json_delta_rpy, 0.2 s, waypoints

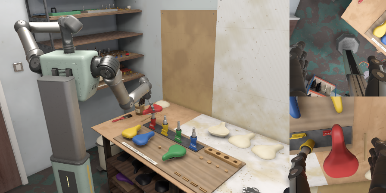R 619 -285 219, 12 -3 -99, 56 83 4, 126, tips 0 -78 144, 23 76 145, 0 76 146, -23 76 146. L 451 263 602, 0 0 -100, 0 -100 0, 126, tips 0 76 145, 23 -74 147, 0 -74 147, -23 -74 147. Base. Camera -1207 -859 1059, 89 29 -36, 29 -96 -5

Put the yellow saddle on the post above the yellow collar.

{"right": {"position": {"x": -18.8, "y": 12.7, "z": 0.1}, "rotation": {"roll": 0.3, "pitch": 0.4, "yaw": -9.0}, "thumb": {"thumb_x": 0.0, "thumb_y": -0.1, "thumb_z": -0.1}, "index": {"index_x": 0.0, "index_y": -0.7, "index_z": -0.2}, "middle": {"middle_x": 0.0, "middle_y": -0.1, "middle_z": 0.1}, "ring": {"ring_x": 0.0, "ring_y": -0.4, "ring_z": 0.3}}, "left": {"position": {"x": 0.1, "y": -0.3, "z": 0.1}}}
